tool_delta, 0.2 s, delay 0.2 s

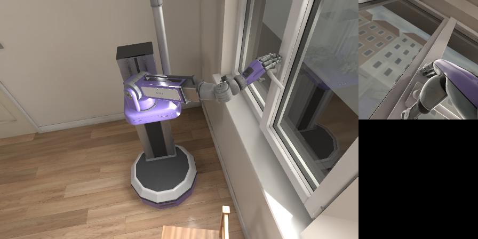R 334 564 806, 87 33 35, 31 -94 12, 93, tips 15 -10 122, 21 103 119, 4 105 123, -13 105 119, -28 102 98. Camera 1944, -6 72 69, 100 9 0

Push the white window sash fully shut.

R498503508t500500500m500500500r500500500
